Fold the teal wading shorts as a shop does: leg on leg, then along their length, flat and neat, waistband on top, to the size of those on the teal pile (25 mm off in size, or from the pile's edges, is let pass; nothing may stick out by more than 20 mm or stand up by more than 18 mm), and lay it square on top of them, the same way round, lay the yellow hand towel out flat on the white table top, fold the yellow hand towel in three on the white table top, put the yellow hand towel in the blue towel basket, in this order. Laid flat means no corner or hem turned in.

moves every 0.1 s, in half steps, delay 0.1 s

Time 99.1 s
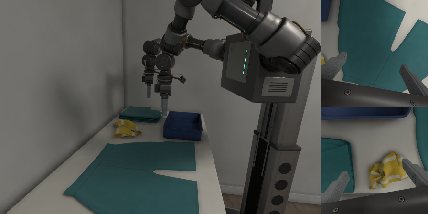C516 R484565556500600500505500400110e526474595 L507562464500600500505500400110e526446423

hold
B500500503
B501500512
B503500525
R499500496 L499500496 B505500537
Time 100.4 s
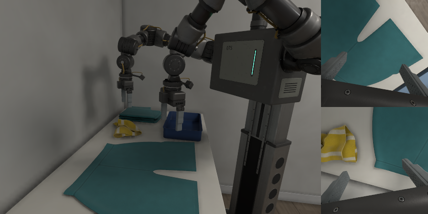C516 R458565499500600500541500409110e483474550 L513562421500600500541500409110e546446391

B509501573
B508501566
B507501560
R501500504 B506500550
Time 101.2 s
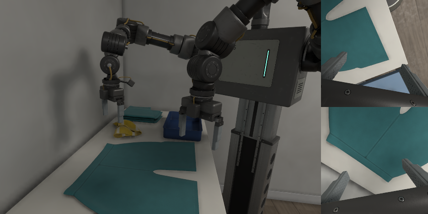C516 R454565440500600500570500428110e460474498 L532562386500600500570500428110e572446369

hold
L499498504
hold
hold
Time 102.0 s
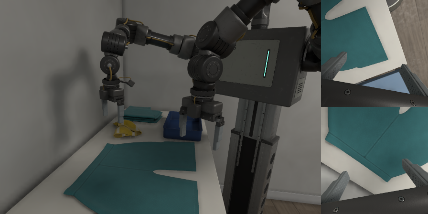C516 R454565440500600500570500428110e459474497 L532562386500600500570500428110e573446369

R495500493501488502460 L501500496500488500460e503510484
R491500486501480504460 L499500490500480500460e505518473
R488500483502472506460 L499500485500472500460e507518472
R484500480502466506460 L498500484500466500500
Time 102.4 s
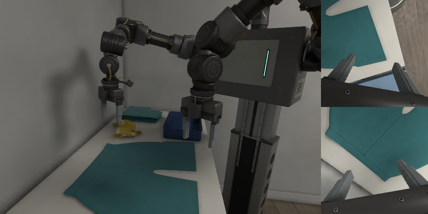C516 R453565439498600500576502435085e459473496 L532562385500600500576500435071e574448366

R484498478502462506500 L499502485500462500500
R481498477503460508500 L499502485500460500500
R481500477503460508500 L498500484500460500500e507516476
R483500476505460507500 L498500484500460500500e508522469
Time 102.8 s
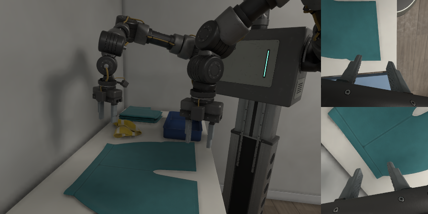C516 R449565435494600501590506458052e460472491 L531562382500600500590500457052e575450362

R483500476505460507500 L498502484500460500500e507522472
R483500476505462507500 L500502483500462500500
R484500478504462505500 L498502484500462500500
R484500480504464505500 L499502485498464501500
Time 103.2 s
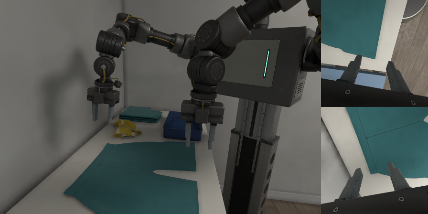C516 R446565430489599502598511483052e462471485 L531562379500600501599500483052e576454357

R484498478504464505500 L499502485498464501500
R484500478506464506500 L499502485500464500500
R484500478506464506500 L497502484500464500500
R486500477506466506500 L498502484500466500500
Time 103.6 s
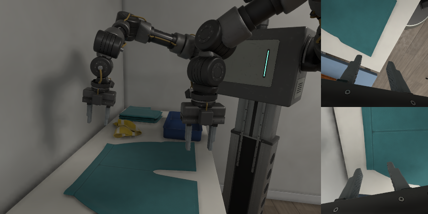C516 R442565426485599502599514509052e463471480 L531563376500600500600500508052e577456355

R486498477506468504500e505506479 L498502484500466500500
R486500479506468504500 L499502485500466500500
R486500479506468504500 L499502485500466500500
R486500479506468506500 L499502485500468500500
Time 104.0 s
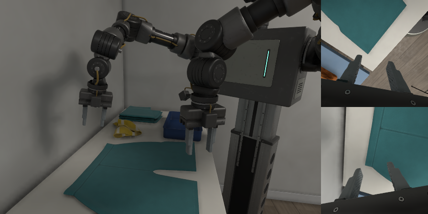C516 R440565422482598503594516531052e464471475 L530563373500600500595500531052e578458352

R486500479508466506500 L499502485500466500500
R488500479508466506500 L499504485500464500500
R486500479508466506500e507510476 L497504486500464500500
R486502479508466506500e505512479 L497504486500464500500
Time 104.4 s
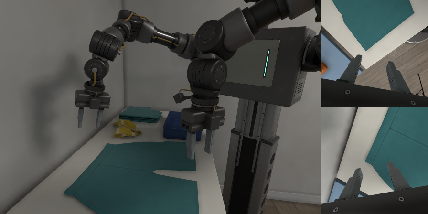C516 R437565417478597503583517553052e466471469 L530564370500600500585500553052e579460350

R487502481510466505500 L497502486500464500500
R489502481510464505500 L499504485498464501500
R490502478510464505500 L499504485498464501500
R488502479510464505500e507514478 L499504485500462500500
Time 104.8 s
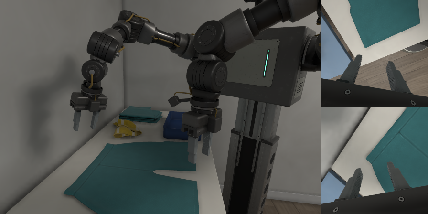C516 R434566414474596504567515572052e468473465 L530565367500600500569500572052e580462348

R489502481513462506500e508514480 L500504487500462500500
R488502483513462506500 L500506487500462500500
R489502481513462506500 L498504488500460500500
R489502481512464504500e509512478 L500504487500460500500
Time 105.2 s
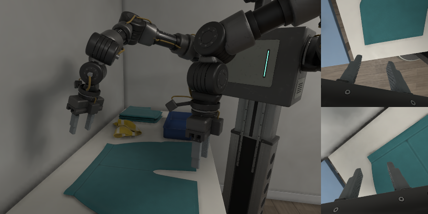C516 R432566410469595505546511588052e470475460 L529566365500600500548500588052e580465347

R491502480513464506500e509514478 L500504487500460500500
R491502482513466506500 L500506487500464500500
R493504486512470504500 L499504490500468500500
R494502489510476503500e505510490 L499504492500476500500e501502497
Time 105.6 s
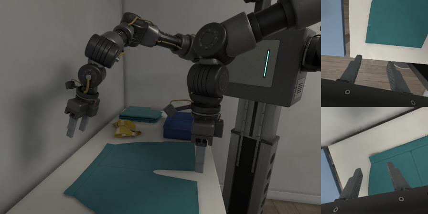C516 R430567406465593505523504597052e472477456 L529567362500600500524500597052e581467345

R495502493505484502500e499512496 L500502494500484500500
R499500496503490501500e498506501 L499500498498492501500
hold
hold
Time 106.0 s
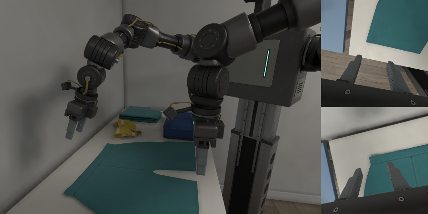C516 R429567405463593505513500599052e473478454 L529567361500600500514500599052e581467344

hold
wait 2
R500502500 L500502500
R500512500e500514500 L500512500e501512497
R500524500e500528500 L500524500e501526497
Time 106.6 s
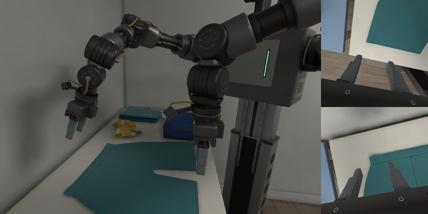C516 R429567404463593505513500599052e473478454 L529567361500600500514500599052e581467345

R500538500e500540500 L500538500e502540499
R500548500e500548500 L500548500e500548500
R500558500e499556498 L500558500e499554498
R501556502e499552498 L500556500e499552498
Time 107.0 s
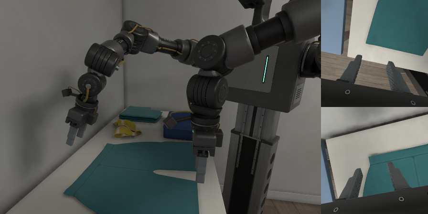C516 R429572404463593505513500599052e473485454 L529573361500600500514500599052e581474344

R501550502e500548500 L500550500e500548500
R500546500e500548500 L500548500e500546500
R500546500e500548500 L503546501e502548499
R500548500e500548500 L501548502e502548499
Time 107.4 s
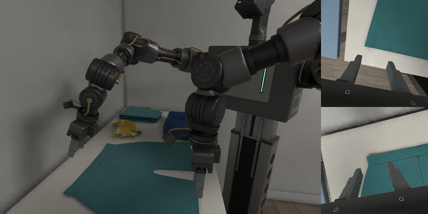C516 R429584405463593505513500599052e473495454 L529584361500600500514500599052e581484344

R502550499e500550500 L500550500e502550499
R502548499e500550500 L500548500e500548500
R500548500e500548500 L500548500e502548499
R500546500e500548500 L500546500e502546499
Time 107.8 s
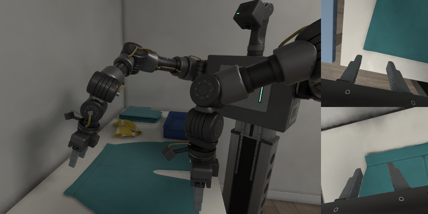C516 R429594404463593505513500599052e473505454 L529594361500600500514500599052e581494344

R500546500e500548500 L500546500e502548499
R500548500e500548500 L500548500e502548499
R501546502e500546500 L500546500e502546499
R501536502e501540502 L500536500e503540501
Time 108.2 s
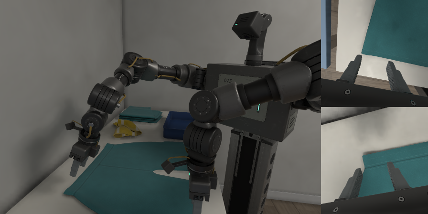C516 R429603404463593505513500599052e473514454 L529603361500600500514500599052e581504344

R500522500e501526502 L500522500
hold
hold
hold
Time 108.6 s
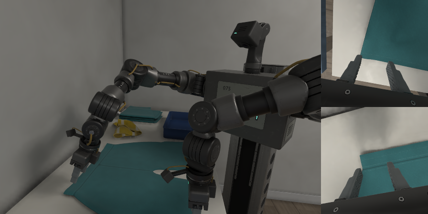C516 R429609404463593505513500599052e473520454 L529609361500600500514500599052e581509345

hold
R498506501 L500506500
R496512499 L501512502
R492522501 L501522502
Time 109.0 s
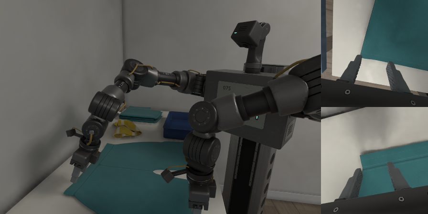C516 R429609404463593505513500599052e473520454 L529609361500600500514500599052e581510344

R487528500 L501530502
R485532501501502502500 L501536502502498499500
R485530501e497536497 L500534500
R485532501 L502534499
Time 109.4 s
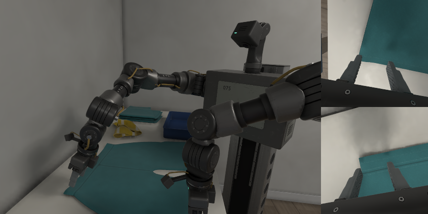C516 R427614405463593505513500599052e473524453 L529614361500600500513500599052e580513344

R486530503 L503532501
R490526501 L501528504
R494518500 L501518502
R496508499 L500510500
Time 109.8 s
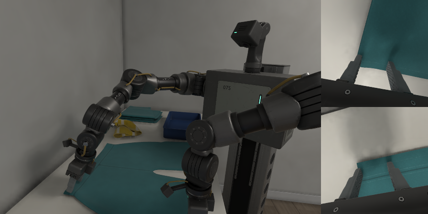C516 R424620405463593505514500599052e473530452 L529620362500600500513500599052e579518344

hold
hold
hold
R500502500 L500502500
R500504500 L500504500
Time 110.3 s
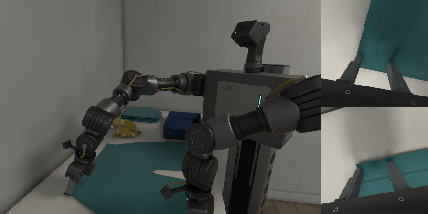C516 R424621405463593505514500599052e473531452 L529622362500600500513500599052e578519344

hold
R500502500
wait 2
R500504500 L500502500
R500506500 L500504500
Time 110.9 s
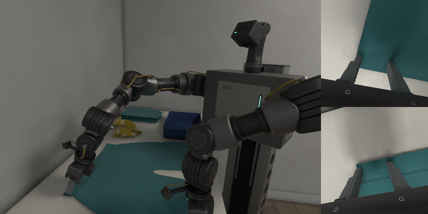C516 R424621405463593505514500599052e473532452 L529622362500600500513500599052e578519344

L500504500
hold
hold
R499504504500500500490 L499504504500500500490
R501504508 L501504508
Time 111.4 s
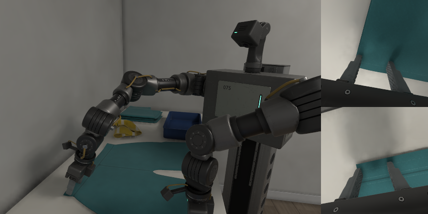C516 R424621405462593505514500599052e473532452 L529622362500600500513500599052e578520344

R501504508 L501504508
R499504504500500500497 L501504504500500500497
R499504503
hold
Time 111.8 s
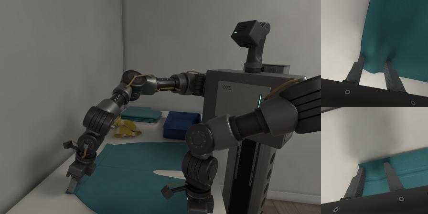C516 R424621406462592505514500599039e472532453 L529623363500600500513500599040e578520344

hold
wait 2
R500504506500500500490 L501504504500500500490
R500504511 L501504508
L501504508
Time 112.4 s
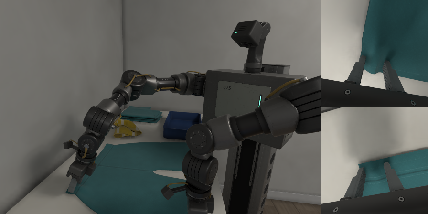C516 R424621406462592505514500599039e472531453 L529623363500600500513500599036e578520344

R499504504
hold
hold
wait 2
R500504506502500499490 L502504506500500500490
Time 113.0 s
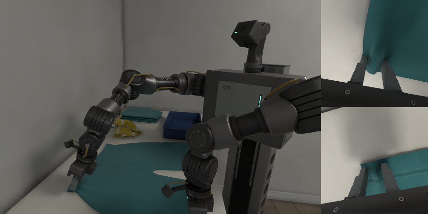C516 R424621407462592505514500599029e471531455 L529623364500600500513500599030e578520344

R500504511 L501504510500500500490
L501504510499500498490
R499504504500500500497 L501504504499500498490
hold
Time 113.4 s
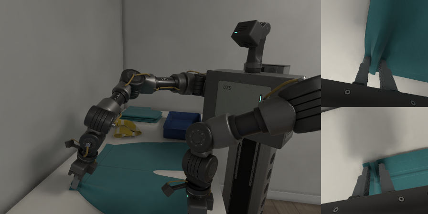C516 R425621408462592505513500599018e470531455 L530623365500600500513500599016e577520344

hold
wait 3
R499504503500500500491 L501504502500500500492
R498504505500500500491 L501504504500500500492
R498504505500500500493 L501504504500500500492
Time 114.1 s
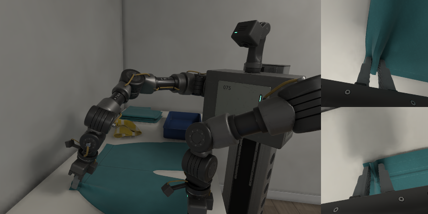C516 R425621408462592505513500599014e470531456 L530623365500600500513500599015e577520344

R498504505500500500495 L501504504500500500494
L501504504499500498494
L501504502499500498494
hold
